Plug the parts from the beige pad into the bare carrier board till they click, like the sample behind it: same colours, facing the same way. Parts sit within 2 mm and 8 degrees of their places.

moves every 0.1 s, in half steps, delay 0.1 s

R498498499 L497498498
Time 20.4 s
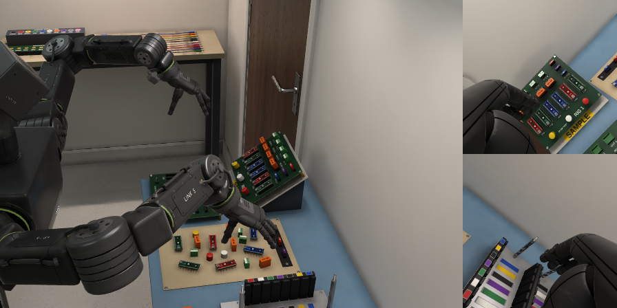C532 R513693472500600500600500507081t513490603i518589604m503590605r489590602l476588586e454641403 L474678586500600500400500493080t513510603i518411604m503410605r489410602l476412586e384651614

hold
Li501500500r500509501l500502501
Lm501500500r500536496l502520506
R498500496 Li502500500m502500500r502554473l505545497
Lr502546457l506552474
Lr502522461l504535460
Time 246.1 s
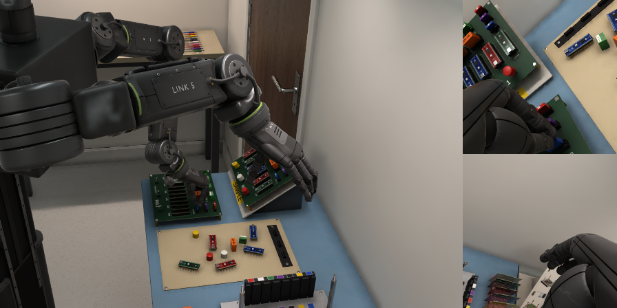C532 R522628432500600500597500476081t513490603i518589604m503590605r489590602l476588586e444576385 L482740564501600500403500474000t512463604i520459605m505457605r492466553l482467548e456635601

L498516504t501494498m500503499
Lt501492497i498504498m500504498r500500499
Lt501489496i498508497m500506497r500500498l500500498
Lt502488496i497509497m499507497
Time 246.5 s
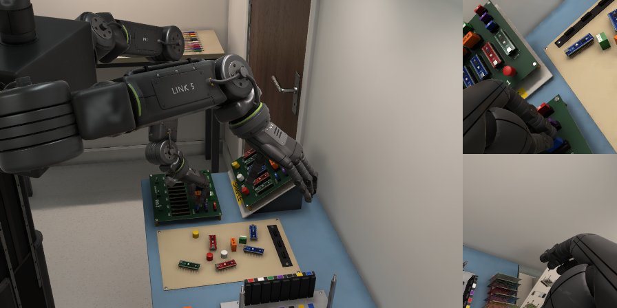C532 R522628431500600500597500476081t513490603i518589604m503590605r489590602l476588586e445576385 L482740564501600500403501474000t512462604i520457606m505456605r492466552l482467547e456635601

Lt502487495m499508497r500500498
Lt502487494i496509496r500500498l500499498
hold
L492514502
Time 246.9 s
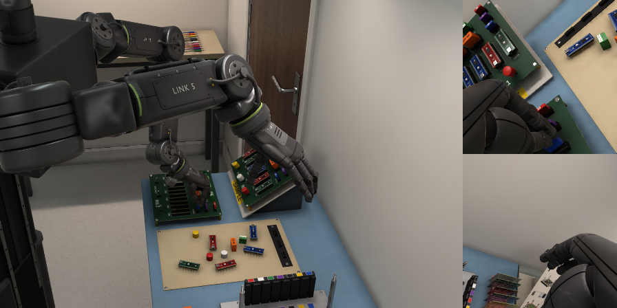C532 R522628431500600500597500476081t513490603i518589604m503590605r489590602l476588586e444576385 L483740564501600500403501474000t512461604i520458606m505455606r492466550l482466545e457635601

L490512501m499509496r500499498l500499499
L488512499
L486514499
hold
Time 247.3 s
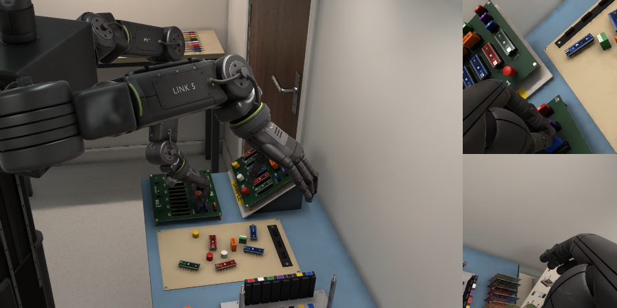C532 R522628431500600500597500476081t513490603i518589604m503590605r489590602l476588586e444576385 L482740564501600500403501474000t511461603i519458605m504455605r492465548l482465543e456635601

hold
L492514502500500502500
hold
Lr499499499l500500499
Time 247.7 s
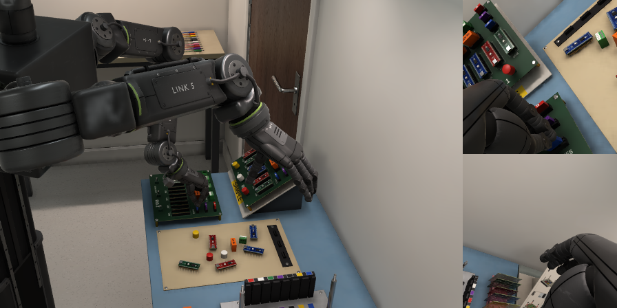C532 R522628432500600500597500476081t513490603i518589604m503590605r489590602l476588586e444576385 L481741564501600500403501474000t511462604i519460605m504456605r492465547l482465543e456635601

hold
L494512502
hold
L494514500
hold
L494516498
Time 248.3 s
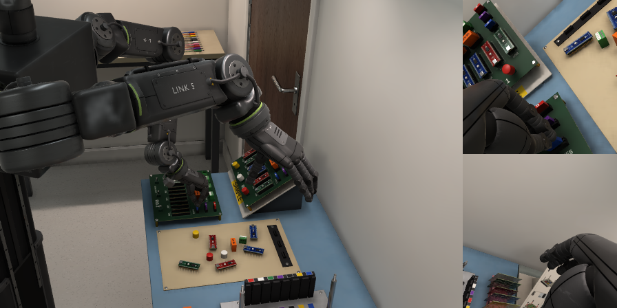C532 R522628432500600500597500476081t513490603i518589604m503590605r489590602l476588586e444576385 L481741564501600500403501474000t511462604i519460605m504456605r491464547l482465542e456635601

hold
hold
hold
L496510500
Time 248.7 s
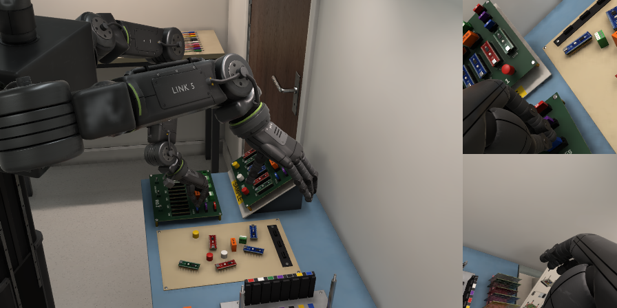C532 R522628432500600500597500476081t513490603i518589604m503590605r489590602l476588586e444576385 L481741564501600501403501474000t511462604i519461604m504456604r491464547l482465542e457636601

L496504500
L496500500
L496496498
L498496498
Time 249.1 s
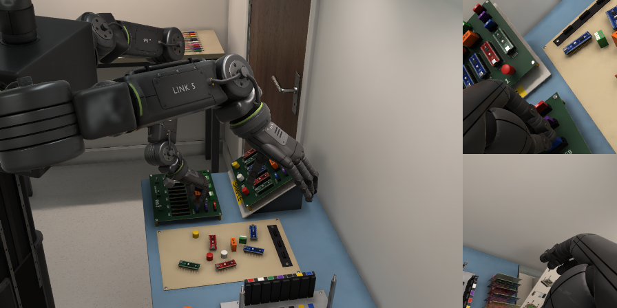C532 R522628432500600500597500476081t513490603i518589604m503590605r489590602l476588586e444576385 L481741564500600500403500474000t511462604i519461604m504456605r491464547l482465542e456635601

hold
hold
hold
hold
hold
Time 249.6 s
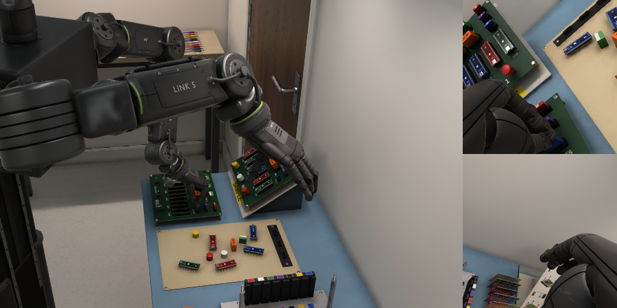C532 R522628432500600500597500476081t513490603i518589604m503590605r489590602l476588586e444576385 L481740564500600500403500474000t511461603i519460605m504456606r491464547l482465542e456635601

Lt503489496i499506498m501506497
L498498500t503495498i500502499m501503497r500500501l500500501
Lt502505500i501494500m501496499r500502505l501501503
Lt501512501i501488501m501492500r500501506l501502506
Lt501511501i501488501m500492501r500502507l500501504
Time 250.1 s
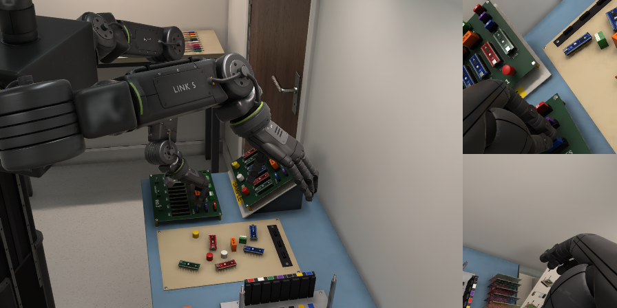C532 R522628432500600500597500476081t513490603i518589604m503590605r489590602l476588586e444576385 L481740564500600500403500474000t512465603i520456605m505453605r491466551l482466545e456635601

Li500492500l500501502
Ll500500501
Ll500500501
Lr500500501
L496498500500506500500l500500501
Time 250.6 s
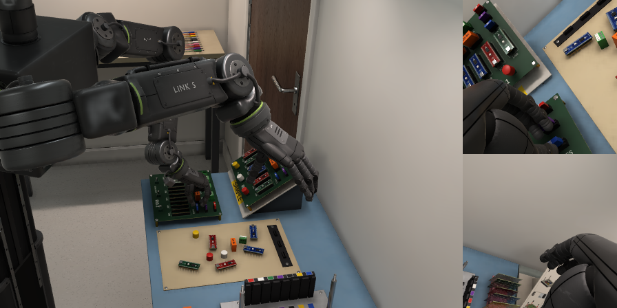C532 R522628432500600500597500476081t513490603i518589604m503590605r489590602l476588586e444576385 L481740564500600500403500474013t513473605i520448605m505448606r491467555l481467548e456635601

L496498500500510500500
L496500500500510500500l501500501
L498504500
L498510500
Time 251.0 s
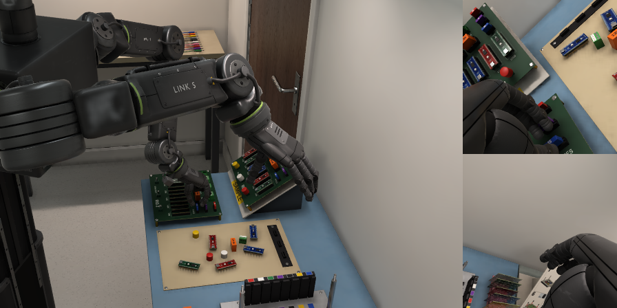C532 R522628432500600500597500476081t513490603i518589604m503590605r489590602l476588586e444576385 L481740564500600500402500479013t513473605i520448605m505448606r491467556l482467549e456635601

L498514500
L498512498
hold
hold
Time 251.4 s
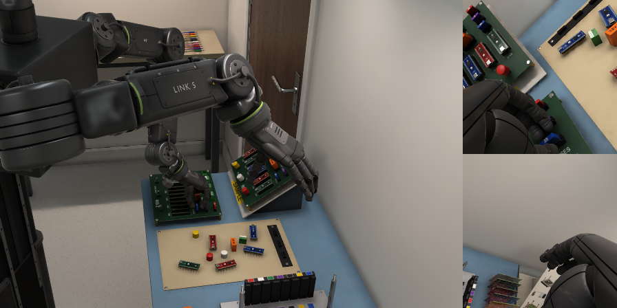C532 R522628432500600500597500476081t513490603i518589604m503590605r489590602l476588586e444576385 L481742564500600500402500479012t513473605i520448605m505449605r491467556l482467549e456636601

hold
hold
L498502500t500497500i500503500m501502500
Lt500495500i500505500m500504500
Lt500495500i500505500m500504500
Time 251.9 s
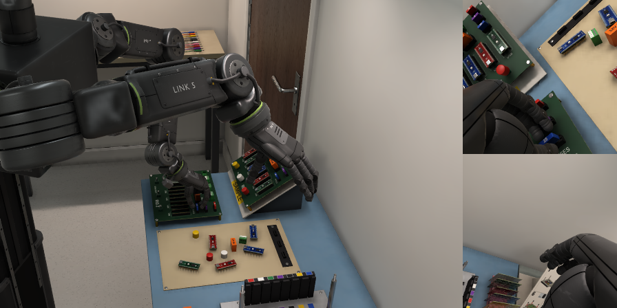C532 R522628432500600500597500476081t513490603i518589604m503590605r489590602l476588586e444576385 L481742564500600500402500479008t513471605i520450605m505451605r491467556l482467549e456636601

L498502498t500495500i500505500m500504500
Lt500495500i500505500m500505500
Lt500500499i500505500
Lt500495498i499502499m500501499r500500499
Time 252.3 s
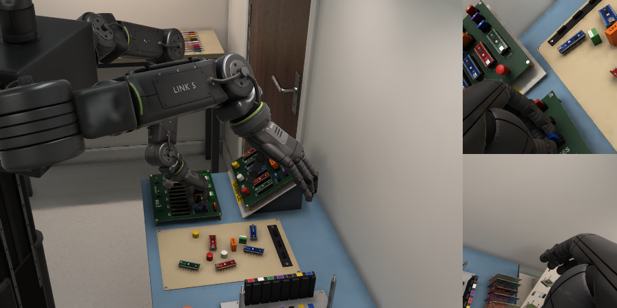C532 R522628432500600500597500476081t513490603i518589604m503590605r489590602l476588586e444576385 L481743564500600500402500479002t513469605i521454606m505454606r491467556l482467549e456636601

Lt501494498r500500498l500500499
Lr500500497l500500498
hold
Lr500500498l500500498
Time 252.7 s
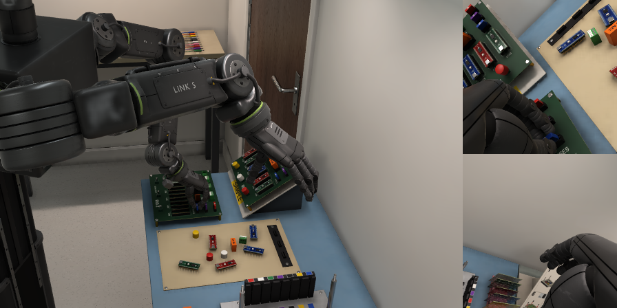C532 R522628432500600500597500476081t513490603i518589604m503590605r489590602l476588586e444576385 L481743564500600500402500479002t513468605i520454606m505453605r491467553l482467548e456636601

L498498500
L498496500
L498494500m500502499r500499499
L498492498
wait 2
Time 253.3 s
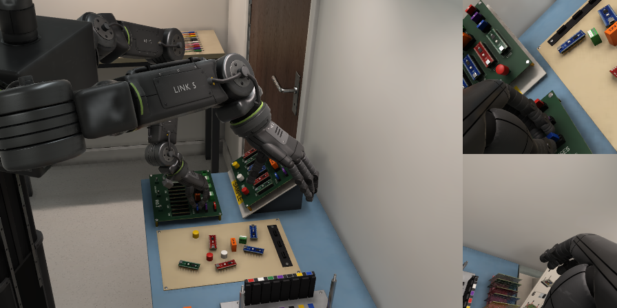C532 R522628432500600500597500476081t513490603i518589604m503590605r489590602l476588586e444576385 L481742564500600500402500479002t513468605i520453606m505453605r491466552l482467547e456636601

hold
hold
L498492500t500498499i500501499m500501499
L500484498t500501500i501500500m500501500
L504472492500504500500i500499500m500499500
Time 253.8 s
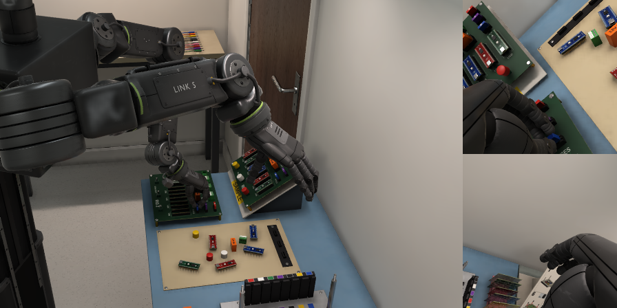C532 R522628432500600500597500476081t513490603i518589604m503590605r489590602l476588586e444576385 L481741564500600500402500479002t513468605i520453605m506453605r491466552l482467547e456635601

L515464483500512500500t500502500i500498500m500497500
L538464462500542500500t500506500i499494500m500493500r500500501l500500501e510474505
L561470439500574500500t500511500i500489500m500489500r500500502e520474499
L582480420500602500500t500515500i500485500m500485500e533478490
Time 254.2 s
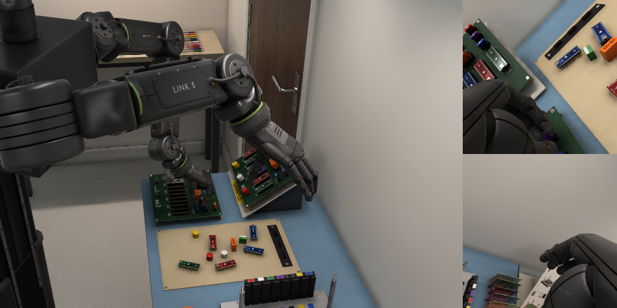C532 R522628432500600500597500476081t513490603i518589604m503590605r489590602l476588586e444576385 L487736559500600500400500497013t513473605i520448605m506447605r491466552l482467547e457631602

L593488411500618500500t500513500i500487500m500487500r500500502l500500501e543488478
L597494407500626498500m500492500r500500502l500500501e560496463
L599498405500628498500i500496500l500500501
L599500405500628498500t500502500l501500501
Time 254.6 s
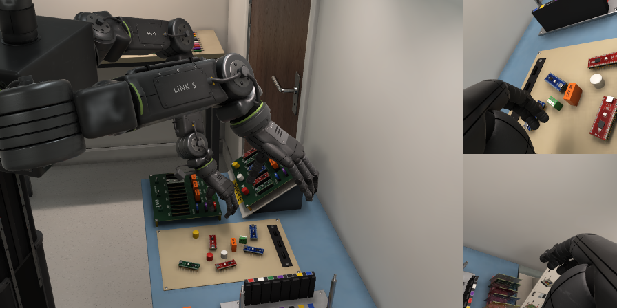C532 R522628432500600500597500476081t513490603i518589604m503590605r489590602l476588586e444576385 L502735545500600500420500559038t513486605i520435605m506435605r492466555l481467548e465630597

L597506407500628500500r500500501
L589518417500628500500l501500501
L574528430500626500500
L551536449500614500500
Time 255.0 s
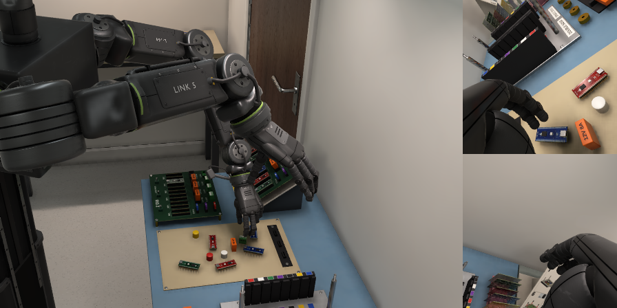C532 R522628432500600500597500476081t513490603i518589604m503590605r489590602l476588586e444576385 L516737532500600501470499595039t513487605i520435605m506435605r492466556l482467549e475634587

L528538467500598502500l500501501
L511528483500564502500
L500514492500534502500
hold
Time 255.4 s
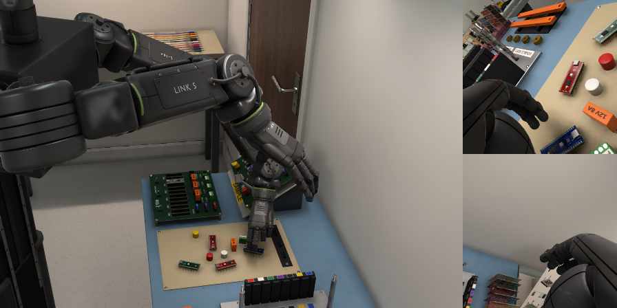C532 R522628432500600500597500476081t513490603i518589604m503590605r489590602l476588586e444576385 L521743527500600500522500598039t513487605i520435605m506435605r492466556l482468550e482646568

L496500500500504500500
hold
hold
hold
L498514500500500498500t500495500i500505500m500505500
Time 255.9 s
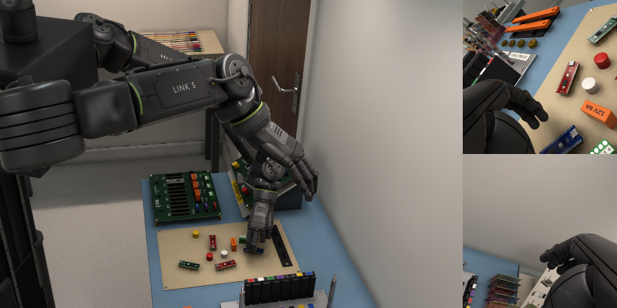C532 R522628432500600500597500476081t513490603i518589604m503590605r489590602l476588586e444576385 L521744527500600500523500597039t513487605i520435605m506435605r492466556l482468550e483646568

L498528502
L498536502t500495500i500505500
L498534500t500495500i500505500m500505500
L498526498t500495500i500505500
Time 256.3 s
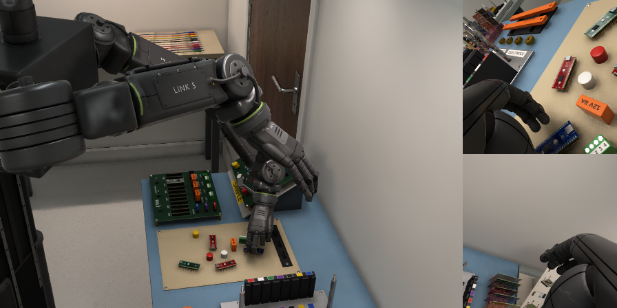C532 R522628432500600500597500476081t513490603i518589604m503590605r489590602l476588586e444576385 L521748527500600500524500597030t513482605i520440605m506439605r492466556l482468550e482651564

L498516500i500505500m500504500
Lt500495500i500505500m500505500
Lt500495500i500505500
Li500505500m500505500
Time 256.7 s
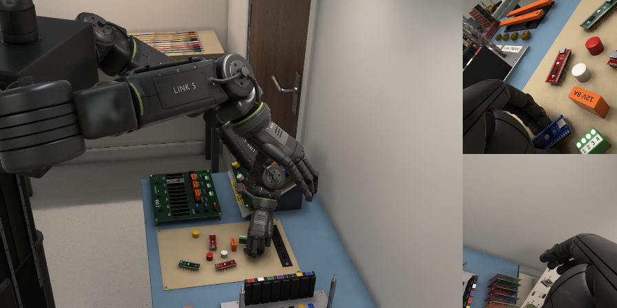C532 R522628432500600500597500476081t513490603i518589604m503590605r489590602l476588586e444576385 L522750527500600500523500597020t513478605i520446605m506445605r492466556l482468550e481652561

Lt500500499i500501500m500502500
Lt500494498i499502499m500502499r500500499l500500499
Lt500492498i499503499r500500497l501500498
L498490500
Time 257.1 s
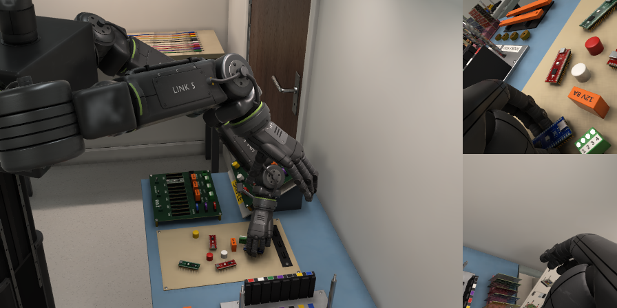C532 R522628432500600500597500476081t513490603i518589604m503590605r489590602l476588586e444576385 L522751527500600500523500597018t513477604i520447605m506447605r492466555l482468550e481653561

L498468500l501500498
L490444507m499503499r500500498l500500498
L471420524500494498500
L445418547500488498500
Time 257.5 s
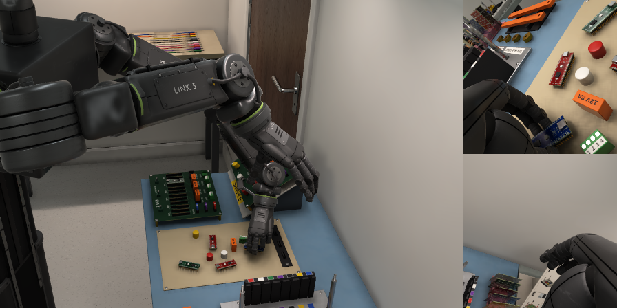C532 R522628432500600500597500476081t513490603i518589604m503590605r489590602l476588586e444576385 L521746528501600500523500597017t512476604i520447606m505446605r492466552l482467547e482646569

L418430570498482496500t501494499m500503499r500499498l500499499
L399452585496478496500
L391472596496476494500
L386486600498476494500
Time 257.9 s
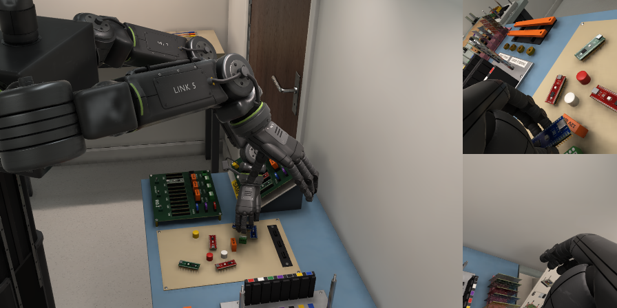C532 R522628432500600500597500476081t513490603i518589604m503590605r489590602l476588586e444576385 L509736539503600500514499599017t513476605i520447606m505446605r492465551l482467546e472634590

L388494600500476494500r500499499l500499499
L388496600500476494500
L388498600500476494500
L386498602500476494500
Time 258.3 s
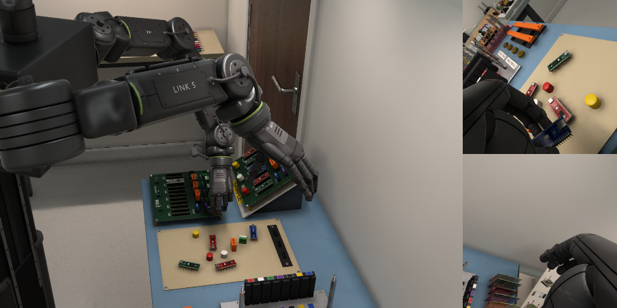C532 R522628432500600500597500476081t513490603i518589604m503590605r489590602l476588586e444576385 L492735555507600500500500600017t513476605i520447606m505446605r492465550l482466545e457628603

L386500602500476494500
L392506598500476494500
L403516589502478494500
L424528572502484496500
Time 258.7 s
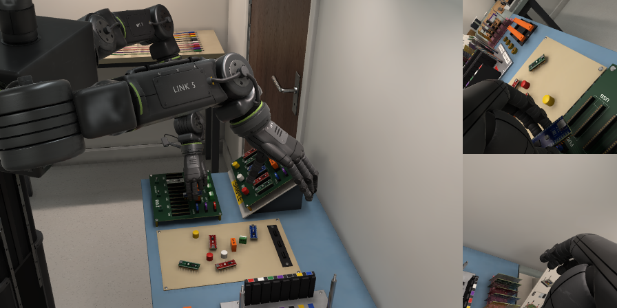C532 R522628432500600500597500476081t513490603i518589604m503590605r489590602l476588586e444576385 L474735571510599501487500599017t513476605i520447606m505446605r492464550l482466545e446623609

L449540547
L471540524502496498500
hold
hold
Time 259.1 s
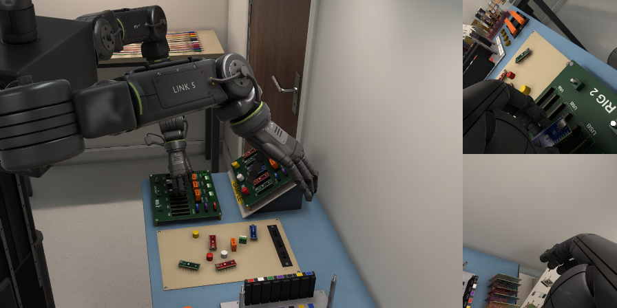C532 R522628432500600500597500476081t513490603i518589604m503590605r489590602l476588586e444576385 L466741579511599502481500598017t513476605i520447606m505446605r492464550l482466545e444626609

hold
hold
hold
L500500500496498502500
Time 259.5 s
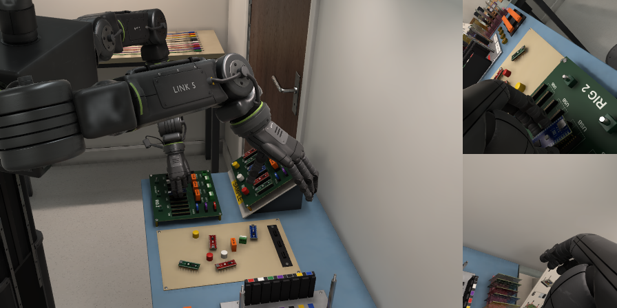C532 R522628432500600500597500476081t513490603i518589604m503590605r489590602l476588586e444576385 L466742579512599503481499598017t513476605i520447606m505446605r492464550l482466545e444626609

L500500502494496506500
L500502504494496504500
L498502502
L498504500
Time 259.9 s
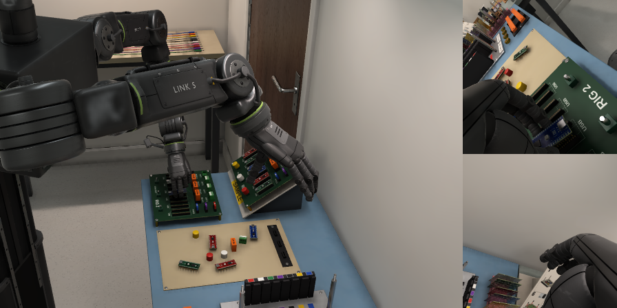C532 R522628432500600500597500476081t513490603i518589604m503590605r489590602l476588586e444576385 L466742580510600500479502598017t513476605i520447606m505446605r492464550l482466545e444627609

L498506498
L498506498
L498506498
hold
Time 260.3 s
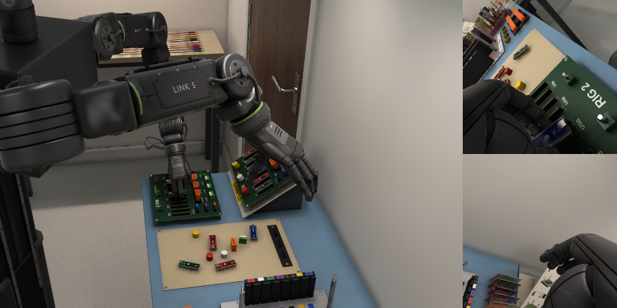C532 R522628432500600500597500476081t513490603i518589604m503590605r489590602l476588586e444576385 L466743579510600500479502598017t513476605i520447606m505446605r492464550l482466545e445628608

hold
hold
Lt500496499m500502499
Lt500499500i500501500m500501500
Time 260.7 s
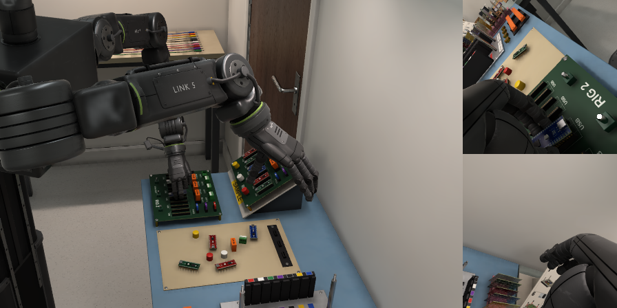C532 R522628432500600500597500476081t513490603i518589604m503590605r489590602l476588586e444576385 L466744579510600500479502598017t513476605i520447606m505446605r492464550l482466545e445628608

Lt500501500i500499500m500499500
Lt500501500i500498500m500498500
Lt500502500i500498500m500498500
Lt500502500i500497500m500497500
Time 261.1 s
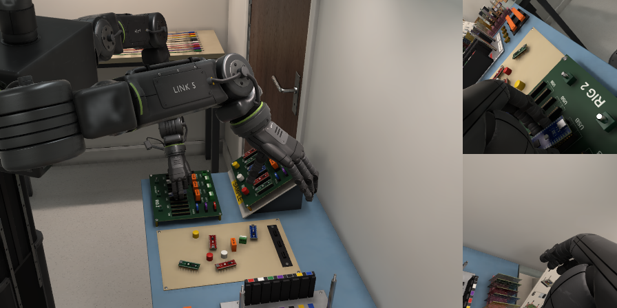C532 R522628432500600500597500476081t513490603i518589604m503590605r489590602l476588586e444576385 L466744579510600500479502598020t512478605i520445606m505444605r492464550l482466545e445629608

Lt500504500i500496500m500496500
Lt500503500i500496500m500497500r500501502l500501502
Lr500501504l500501503
Lt500500499r500500503
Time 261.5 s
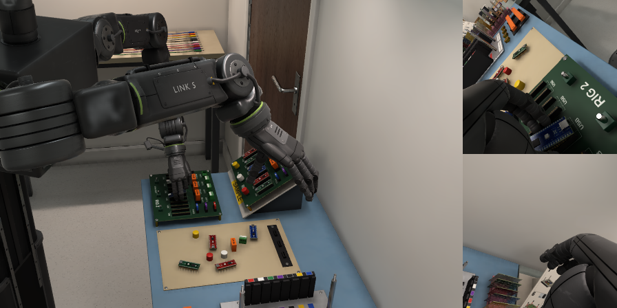C532 R522628432500600500597500476081t513490603i518589604m503590605r489590602l476588586e444576385 L466744579510600500479502598027t512481605i520441606m505441605r492465551l482466547e445629608

Lr500500503
Ll500500501
L498496500i500501499l500500501
L498490500
L498482498500498500500r500501501l501500501
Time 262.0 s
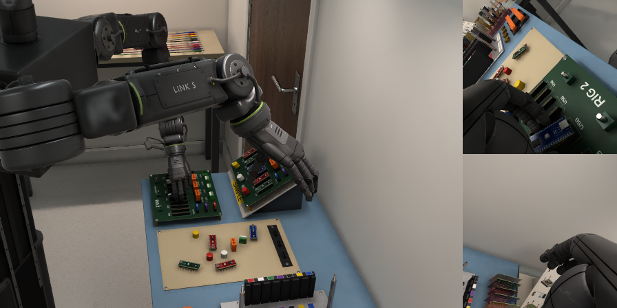C532 R522628432500600500597500476081t513490603i518589604m503590605r489590602l476588586e444576385 L466744579510600500479502598027t512481604i520441605m505441605r492465554l481467549e445628608

L498474498500486502500
L498470498500470502500
L498474498498440504500
L498480496498414504500l500501501
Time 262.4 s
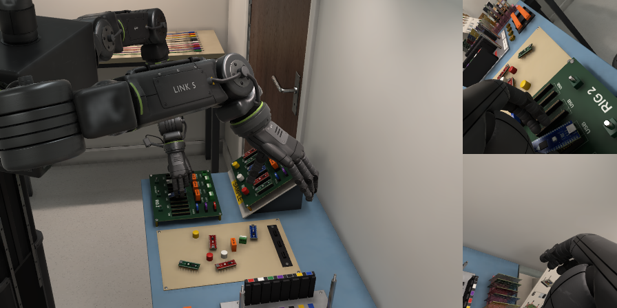C532 R522628432500600500597500476081t513490603i518589604m503590605r489590602l476588586e444576385 L466740579509600501470502595027t512481604i520441605m505441605r492466555l482467549e443624610

L498488498496394506500
L498494500498380508500
L498498504498372508500
L496500506498366508500
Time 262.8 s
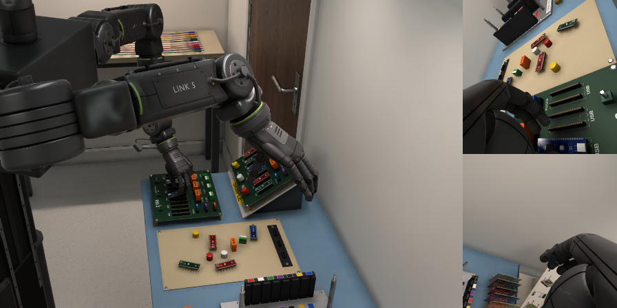C532 R522628432500600500597500476081t513490603i518589604m503590605r489590602l476588586e444576385 L467738578505600501423503563027t512481604i520441605m505441605r492466555l482468550e441623610

L494502508496370506500
L492502506496384504500
L492502504498408504500
L494500502500442502500
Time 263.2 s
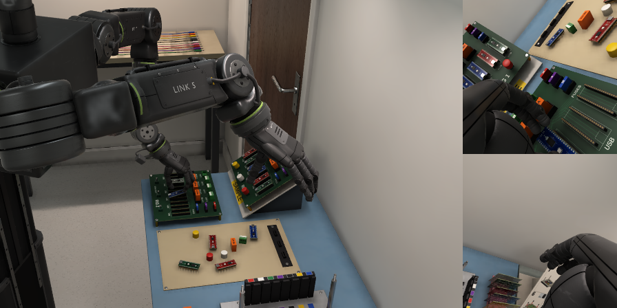C532 R522628432500600500597500476081t513490603i518589604m503590605r489590602l476588586e444576385 L467738579501600500400501500027t512481604i520441605m505441605r492466555l482468550e441627610

hold
hold
hold
hold
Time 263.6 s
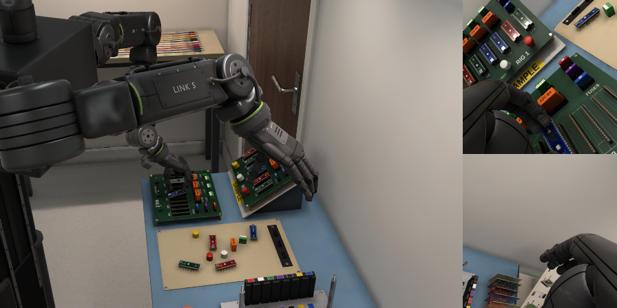C532 R522628432500600500597500476081t513490603i518589604m503590605r489590602l476588586e444576385 L466738580500600500402500481027t512481604i520441605m505441605r492466555l482468550e441628610

hold
hold
L498500498
hold
hold
L498498498
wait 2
L498502498m500501500
L498508498t500497500i500504500m500505500
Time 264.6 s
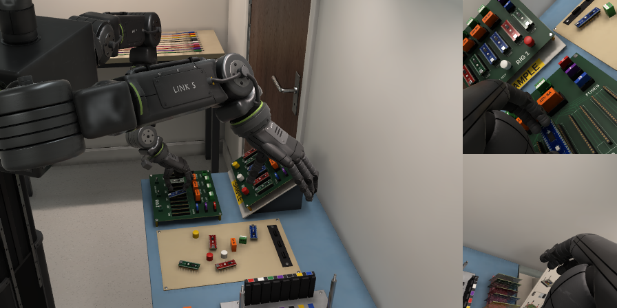C532 R522628432500600500597500476081t513490603i518589604m503590605r489590602l476588586e444576385 L466738579500600500402500481027t512481604i520441605m505441605r492466555l482468550e441628609

L498510498
L498512500m500505500
L498512500t500497500i500504500m500503500
L496512500m500502500
